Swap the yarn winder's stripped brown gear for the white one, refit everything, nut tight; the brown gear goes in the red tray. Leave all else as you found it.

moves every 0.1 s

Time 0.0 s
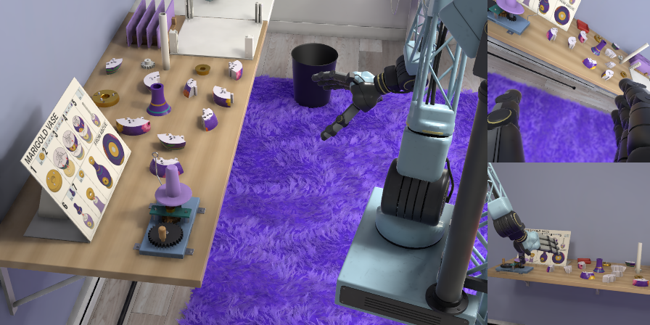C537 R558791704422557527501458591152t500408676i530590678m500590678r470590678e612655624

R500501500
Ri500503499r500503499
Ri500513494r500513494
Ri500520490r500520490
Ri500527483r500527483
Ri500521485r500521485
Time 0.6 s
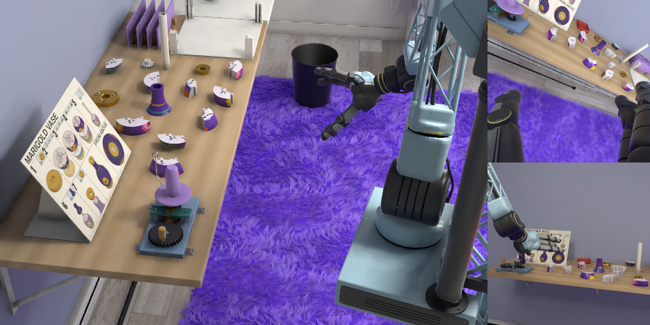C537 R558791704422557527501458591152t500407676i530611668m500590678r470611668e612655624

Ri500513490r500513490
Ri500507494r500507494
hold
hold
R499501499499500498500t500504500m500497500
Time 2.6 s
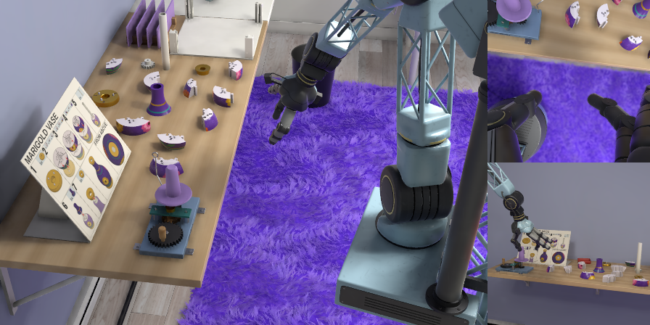C537 R518790680460590517512486598073t500444676i530622660m500541678r470622660e589647599

R460499474499503499500t500509500m500495500
R460500474499504500500t500510500m500496500
R460500474499504501500t500511500
R460500475499504503500t500501500
R460500475500503504500t500509499i500501499m500484497r500501499
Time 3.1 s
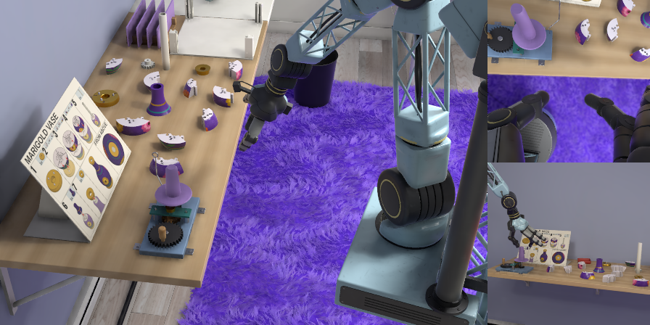C537 R498789667460590519519488597058t500455676i530622660m500536678r470622660e584647596

R460500475500503504500t500502500i500503497m500499500r500503497
R460500474501504505500t500505500
R460500474501504507500t500503500i500505496r500505496
R461500474501505509500
R461501474502505511500i500503497m500502500r500503497
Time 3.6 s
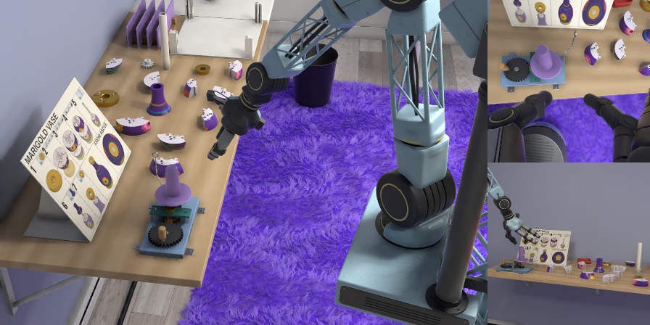C537 R477788654452585523527490596052t500461676i530624657m500536678r470624657e579648596

R465501476502505512500m500501500
R471501481502504512500
R477500486502504512500e501502515
R481502488502504514500e500503517
R482502487502504515500e497504518
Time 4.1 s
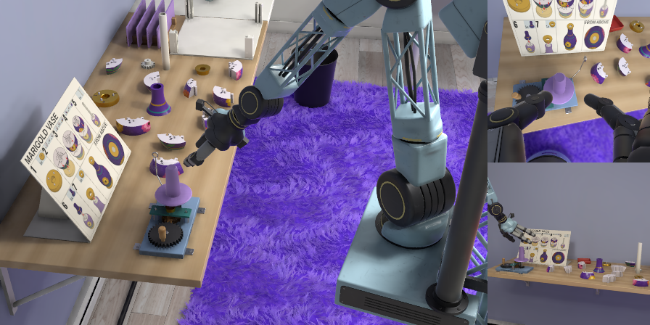C537 R464788646438572530537493593052t500461676i530625657m500536678r470625657e576649601

R486502490502504516500
R490502493502505516500
R495503496501504514500
R498502498501502512500
hold
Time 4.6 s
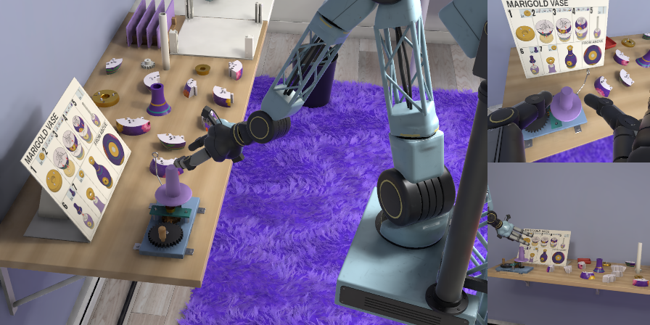C537 R460788643425555536543500590052t500461676i530625657m500536678r470625657e573652612

R501502500500500503500
hold
hold
hold
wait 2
R500502500
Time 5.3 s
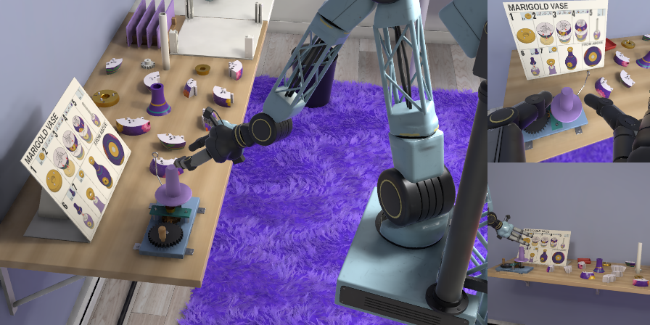C537 R461788643424555536543500590052t500461676i530625657m500536678r470625657e573653614

hold
hold
hold
R500507499500500498500
R500513498499500496500
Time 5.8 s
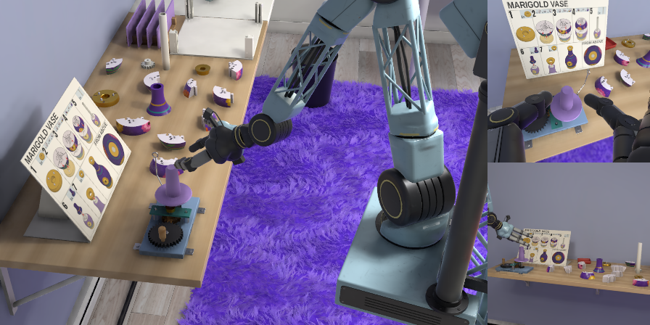C537 R461790643425556536543500590052t500461676i530625657m500536678r470625657e572653615

R497520499497500494500
R494524501497500494500
R491525503497500495500
R488524505498501496500
R485522506
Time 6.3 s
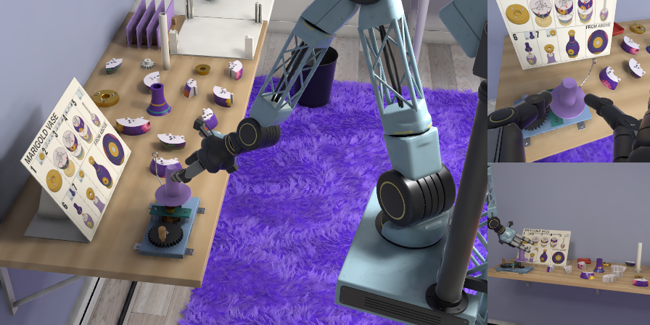C537 R457801644430564534544500590052t500461676i530625657m500536678r470625657e564658623

R484521507500500498500
R484518507
R486515507t500501500m500498500
R489512505t500505500m500495500
R492509504t500508500m500492500
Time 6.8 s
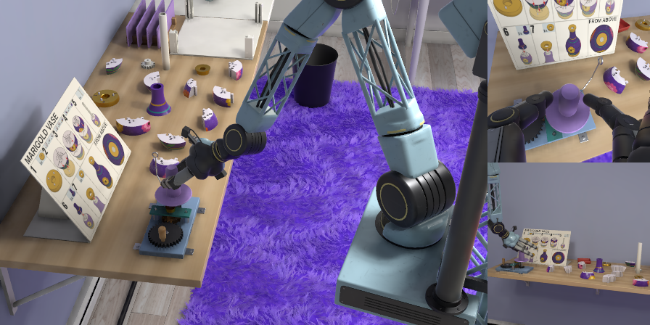C537 R449809647431564533543500590047t500463676i530625657m500533678r470625657e555665631

Rt500511500m500490500
Rt500512500m500489500
Rt500501500m500497500
R500501500t500504499i500496504m500491497r500496504
Rt500509496i500493506m500482493r500493506
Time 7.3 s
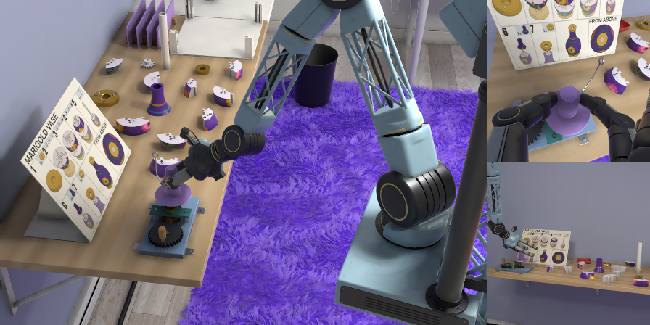C537 R449809647431564533543499590031t500471676i530623658m500525678r470623658e554666632

Rt500513495i500493506m500479492r500493506
Ri500492506r500492506
Rt500514496i500492506m500479493r500492506
Ri500492506r500492506
Ri500492505r500492505
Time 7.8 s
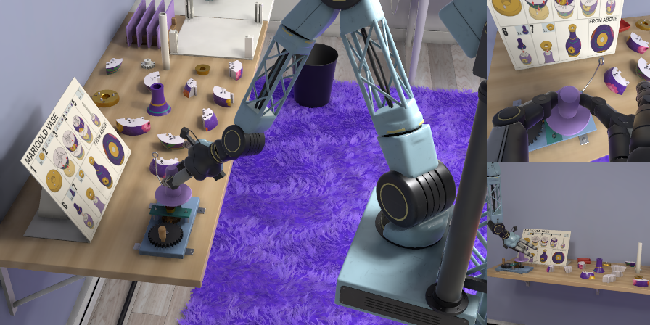C537 R449809647431564533543499590029t500473675i530611668m500525678r470611668e554666632

Ri500492505r500492505
R500497500t500513496i500493504r500493504
R500490500i500493504m500478492r500493504
R500481500
R500475500i500496502r500496502
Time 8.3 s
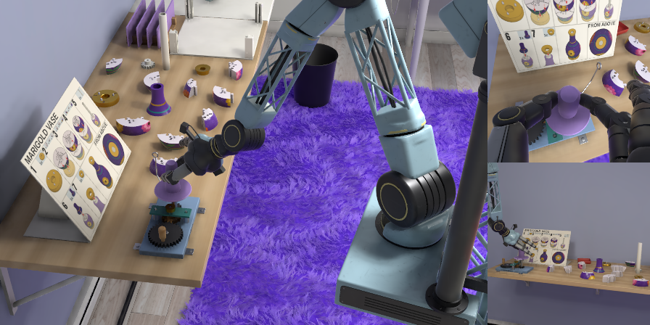C537 R449804647431564533543500590029t500473675i530600674m500525678r470600674e556663629

R501470501
R501468503i500497501r500497501
R505473509500501500500
R510484520499502500500i500497501r500497501
R515501530499503499500
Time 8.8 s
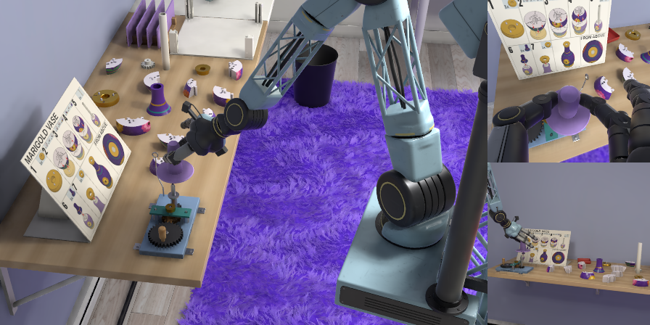C537 R452791653432565534545500589029t500473675i530596676m500525678r470596676e566655618

R519516538499504499500
R520529539
R520535539500503500500
R520537537500504500500e502522545
R518539535500504500500e502524544
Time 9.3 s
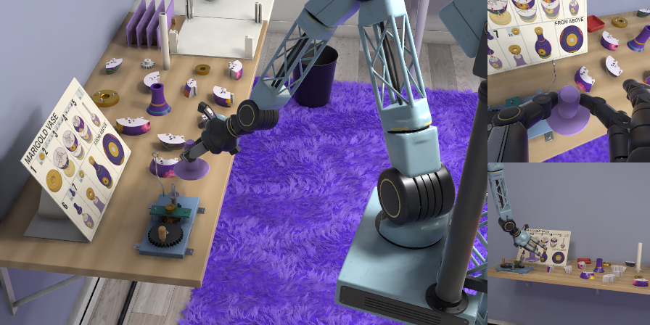C537 R461806672435566538550500587029t500473675i530595676m500525678r470595676e568663636

R518540533500504500500
R517541531499503500500
R513538525500503500500
R509532517500502500500
R504525508
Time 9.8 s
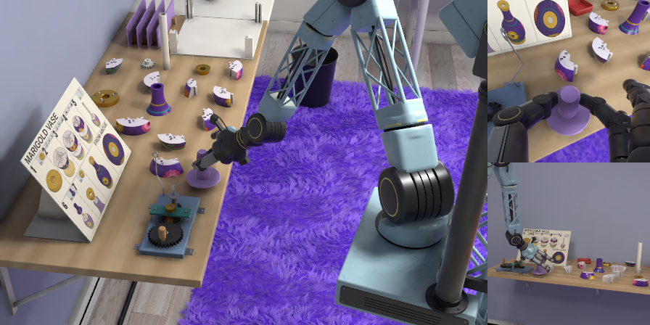C537 R468825685436566540554501584029t500473675i530595676m500525678r470595676e567677656

R502517502
R501511500t500507498m500489497
R500506499t500501500m500499500
R500503499t500499500m500501500
R500502500
Rt500499500
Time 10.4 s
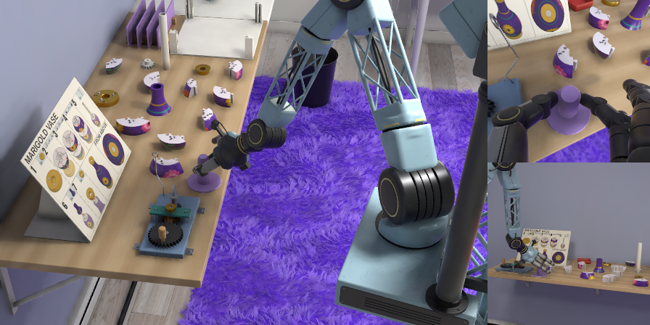C537 R468828685437566540554500584033t500471675i530595676m500527678r470595676e566681660

Rt500499500m500500499
Rt500495500i500502499m500505500r500502499
Rt500489500i500515492m500510500r500515492
Rt500491500i500517491m500510500r500517491
Rt500495500i500516490m500505500r500516490
R501500499i500515489r500515489
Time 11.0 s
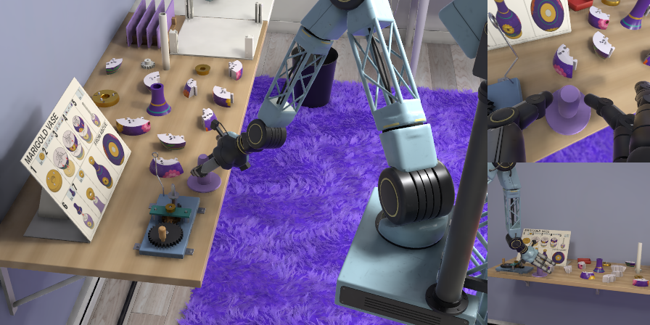C537 R468828685437566540554500584052t500462676i530612667m500537678r470612667e565681660

R505496497i500512491r500512491
R510491494i500508493r500508493
R515485490
R518482488500499500500i500503497r500503497
R520483486499495498500i500503497r500503497
